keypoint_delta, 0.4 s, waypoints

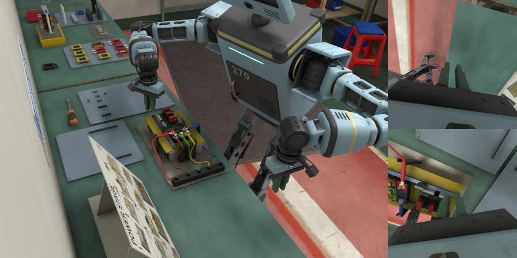R -150 788 1158, 0 100 0, -88 0 48, 14. L 285 767 721, -1 100 0, -91 -1 -41, 15. Base. Camera 911, 2 61 79, 100 -3 0

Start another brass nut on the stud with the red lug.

R381529580505501513497501489 L500500500 B500500500
